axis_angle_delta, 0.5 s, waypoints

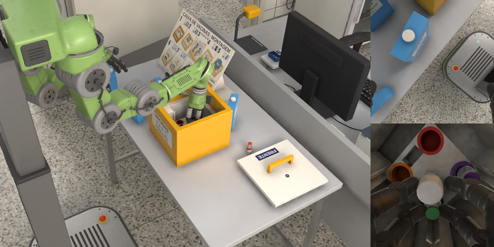R 546 -49 114, -7 5 -100, 72 69 -1, 25, tips 18 -20 146, 18 20 146, -18 13 148, -18 -13 148. L 317 214 228, 24 -32 -92, -78 -62 1, 126, tips 18 74 147, 18 -74 147, -18 -74 147, -18 74 147. Base. Camera -194 -1184 1355, 38 62 -68, 86 -51 1

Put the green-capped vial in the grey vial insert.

right position: 0.0 0.0 1.1; rotation: 0.11 0.99 0.11 0.1; gripper: 3.1; thumb: 0.0 -0.3 0.0; index: 0.0 0.4 0.0; middle: 0.0 0.3 0.0; ring: 0.0 -0.3 0.0
left position: 0.0 0.0 0.0; rotation: 0.55 -0.84 0.04 0.1
base: 0.0 0.0 0.0
